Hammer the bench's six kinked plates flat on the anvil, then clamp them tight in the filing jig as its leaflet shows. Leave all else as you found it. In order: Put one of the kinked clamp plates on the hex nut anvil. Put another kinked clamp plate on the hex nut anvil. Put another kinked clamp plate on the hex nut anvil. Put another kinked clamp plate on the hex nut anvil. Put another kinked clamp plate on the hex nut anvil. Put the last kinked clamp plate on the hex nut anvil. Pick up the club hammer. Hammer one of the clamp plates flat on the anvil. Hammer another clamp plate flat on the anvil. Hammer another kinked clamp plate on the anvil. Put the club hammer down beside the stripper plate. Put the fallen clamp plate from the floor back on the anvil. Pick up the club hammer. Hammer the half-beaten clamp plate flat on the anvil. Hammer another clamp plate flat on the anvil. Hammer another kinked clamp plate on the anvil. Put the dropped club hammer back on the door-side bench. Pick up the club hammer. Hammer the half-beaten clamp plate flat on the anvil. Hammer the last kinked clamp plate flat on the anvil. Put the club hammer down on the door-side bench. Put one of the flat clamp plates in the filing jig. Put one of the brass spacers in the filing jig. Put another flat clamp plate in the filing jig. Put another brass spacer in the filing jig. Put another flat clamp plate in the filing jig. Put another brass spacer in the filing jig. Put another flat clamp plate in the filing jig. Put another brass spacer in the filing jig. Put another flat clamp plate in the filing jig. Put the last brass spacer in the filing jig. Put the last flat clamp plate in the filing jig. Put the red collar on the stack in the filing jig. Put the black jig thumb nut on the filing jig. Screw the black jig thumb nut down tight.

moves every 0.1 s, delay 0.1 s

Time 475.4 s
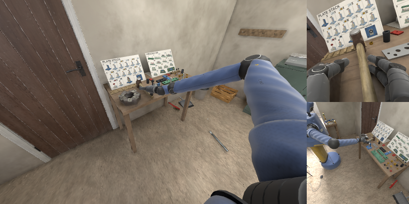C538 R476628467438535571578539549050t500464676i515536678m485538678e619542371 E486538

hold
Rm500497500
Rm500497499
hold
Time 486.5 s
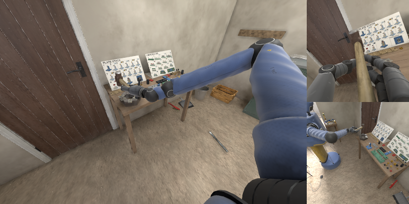C538 R455600408432528568572541556006t500488673i515525680m485508676e617528370 E486538

R504527494499499499500i500471489m500490495
R481410514513500512500
R480401513513500512500e502469495
R491457501508499506500i500468488m500487493e501488498
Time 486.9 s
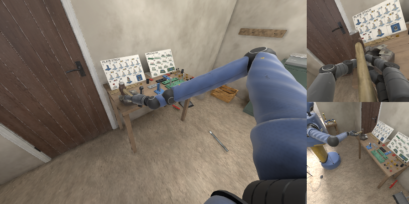C538 R453595408431524568571542557006t500490673i515527681m485509676e617526368 E486538

R510559486496499495500m500490494
R520607482490500490500
R506530495499500499500
R483411514513500512500e504477495
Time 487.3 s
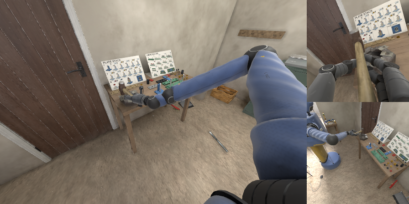C538 R458618404433536565574540554005t500489673i515526680m485507675e618538371 E486538

R481402513513500511500e501464494
R490456500508500506500e503493498
R510559486496500495500
R520603482490500490500
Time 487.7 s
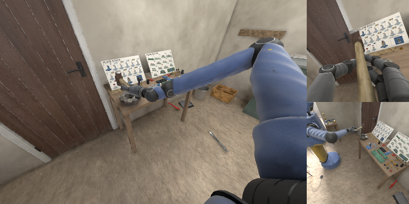C538 R454594408431524568571541557005t500489673i515526680m485507675e618528370 E486538

R505529494499499499500
R482412514513500512500e505480495
R480401513513500512500e501465495
R490456500508500506500e503493498
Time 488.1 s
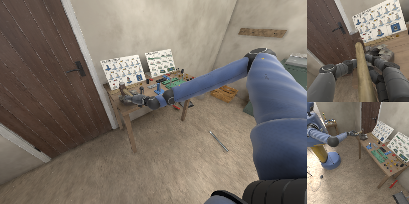C538 R453591408431522569570542557005t500490673i515527681m485507675e617525369 E486538

R510559486496499495500e504533505
R520604483490500489500e501545509
R505527495499500498500
R482411513513500512500
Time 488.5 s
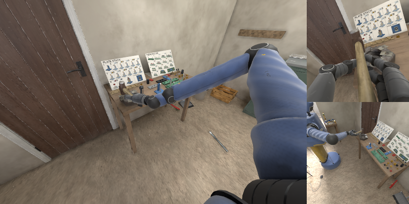C538 R458617404434536565575540554004t500490673i515527680m485506674e617535371 E486538

R480402512513499512500
R488444503
hold
R499494502
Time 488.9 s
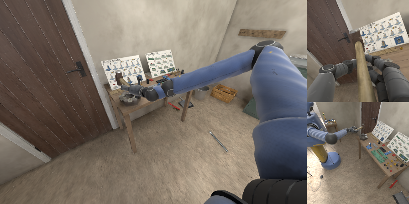C538 R453590409430523568570541558005t500490672i515528681m485507674e619528369 E486538

hold
R498492497505500503500
hold
hold
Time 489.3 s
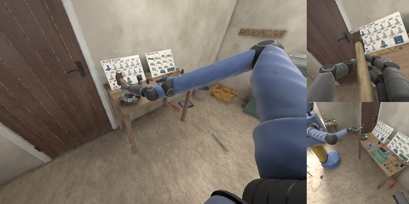C538 R453590409431522568570541558005t500490672i515528681m485507674e619528369 E486538

hold
hold
R496494498
hold
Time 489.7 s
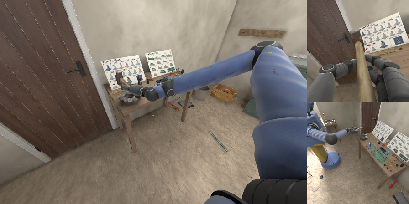C538 R453590409431522569570541558005t500490672i515528681m485507674e619528369 E486538

R496494498
hold
hold
R497494498503497500500
R498505495500495496500e501483498
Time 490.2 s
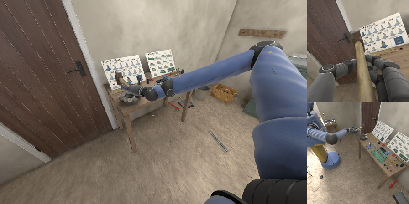C538 R452590409431522568570541558005t500490672i515528681m485507674e618527368 E486538

R510561484493495490500e497500503
R519603475490498487500e496529510
R506533492499500498500e504523504
R483415517513500512500e511488492
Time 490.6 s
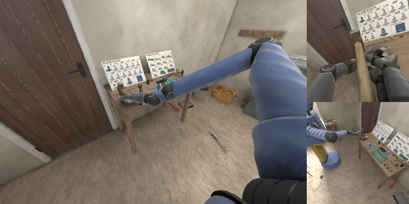C538 R457617403432541561573537557004t500490673i515527680m485507674e616529370 E486538

R481405517512500512500e510479491
R491458501507500506500e508501497
R511559484496500495500e504533507
R521604479491500490500e499546511
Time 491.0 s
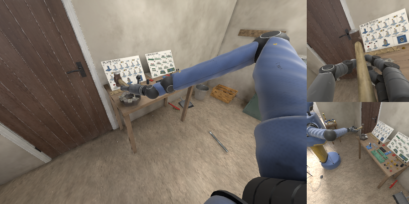C538 R453595408429530564570538560004t500489673i515527680m485506674e617523369 E486538

R505528493499500499500e505521503
R482413515513500512500e511487492
R480402516513500512500e509478491
R490458501507500506500e508501497
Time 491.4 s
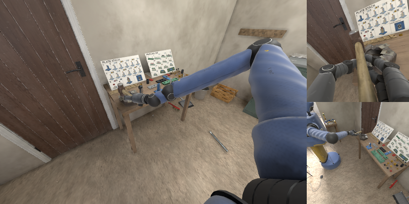C538 R452595408429529564570539560004t500490673i515527681m485506674e616519367 E486538

R511558485496500495500e504533507
R522603479490500490500e499544511
R506528493499500499500e505521503
R481413515513500512500e511488492
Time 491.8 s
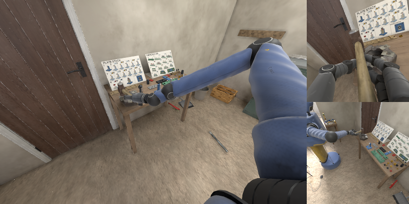C538 R456614403431538562572538558004t500489673i515527681m485504673e616529370 E486538

R479403516513500512500e509478491
R488443503e508496496
Re508513500
Re507513501
